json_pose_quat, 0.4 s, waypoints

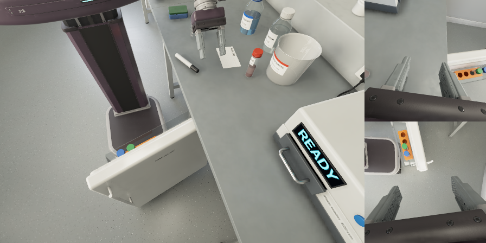R 484 -142 1065, 5 29 -96, 97 21 11, 94. L 270 382 949, 73 -4 -68, -5 -100 0, 55. Camera 704 160 1344, -48 13 -87, 28 96 -2
{"right": {"position": [0.484, -0.142, 1.065], "rotation": [0.072, -0.615, -0.775, -0.129], "gripper": 0.094}, "left": {"position": [0.270, 0.382, 0.949], "rotation": [0.011, 0.915, -0.025, 0.401], "gripper": 0.055}}

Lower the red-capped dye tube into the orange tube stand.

{"left": {"position": [0.246, 0.495, 0.950], "rotation": [-0.076, 0.894, 0.179, 0.404]}}
